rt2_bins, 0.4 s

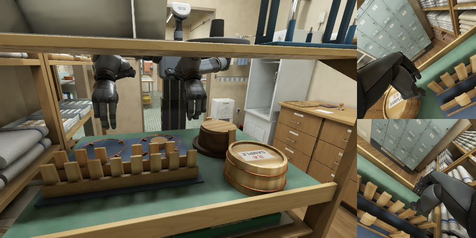R 717 -373 1048, 4 -1 -100, 100 -1 4, 28, tips 16 24 123, 26 69 124, 6 70 125, -13 40 66. L 718 -103 1048, 4 0 -100, -100 2 -4, 23, tips 15 -8 123, 24 -48 120, 6 -47 117, -13 -40 67. Base. Camera 1245 -277 1227, -92 22 -32, 23 97 1

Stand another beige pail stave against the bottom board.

0 128 128 114 128 128 128 179 128 128 128 128 128 128 128 128 128 128 128 128 128 128 114 128 128 128 195 128 128 128 128 128 128 128 128 128 128 128 128 128 128 128
